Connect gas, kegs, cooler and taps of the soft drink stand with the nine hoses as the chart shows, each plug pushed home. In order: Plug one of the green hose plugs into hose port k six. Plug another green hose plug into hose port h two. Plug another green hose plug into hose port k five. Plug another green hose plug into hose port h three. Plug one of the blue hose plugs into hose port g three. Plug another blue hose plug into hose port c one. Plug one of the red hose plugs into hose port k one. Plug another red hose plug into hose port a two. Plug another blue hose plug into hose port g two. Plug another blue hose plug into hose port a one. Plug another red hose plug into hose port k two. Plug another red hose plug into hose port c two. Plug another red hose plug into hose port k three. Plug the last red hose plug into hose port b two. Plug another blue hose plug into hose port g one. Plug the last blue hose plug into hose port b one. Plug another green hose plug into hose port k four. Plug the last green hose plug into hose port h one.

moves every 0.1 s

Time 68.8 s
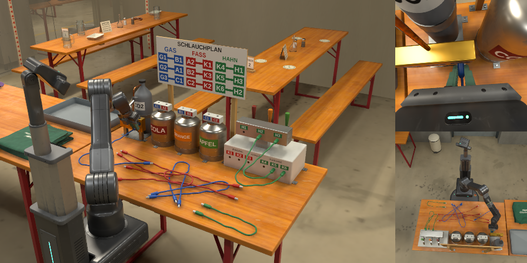C526 R415760787525588539585499447014e397666684

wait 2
R504500506502500500500
R502500502501500501500
R500500499500500501500
R500499497
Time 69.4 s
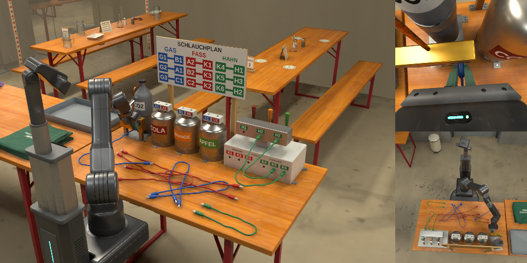C526 R415760787525589539585500447014e397665683

R500499497
hold
hold
R500499497499500500515
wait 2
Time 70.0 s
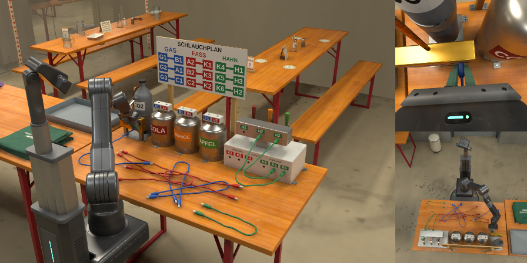C526 R415760787525589539585500447023e397664683

hold
hold
hold
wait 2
R498489494500500500505
